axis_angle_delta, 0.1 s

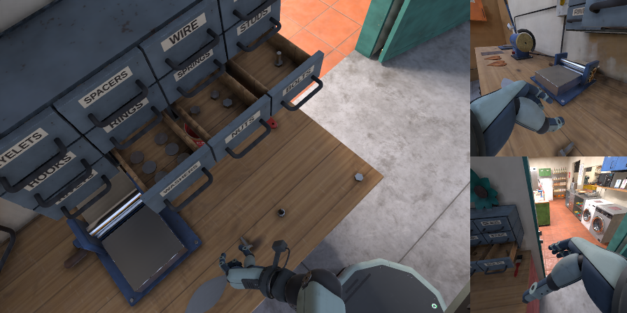R 478 -318 533, 29 70 -65, 88 -47 -11, 81, tips 13 -10 103, 18 89 104, 3 90 105, -11 90 102. L 526 309 107, 74 -24 -63, -31 -95 1, 20, tips 12 -17 104, 13 -62 105, 6 -37 62, -8 -34 55. Camera 390 329 891, 37 -22 -90, -67 -74 -9

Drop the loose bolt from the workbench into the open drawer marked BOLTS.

right position: 0.0 0.0 0.0; rotation: 0.74 -0.47 0.49 0.1
left position: -2.0 -2.3 -2.5; rotation: 0.13 0.38 0.92 9.0; gripper: 1.9; thumb: 0.0 0.0 0.0; index: 0.0 0.0 0.0; middle: 0.0 0.0 0.0; ring: 0.0 0.0 0.0
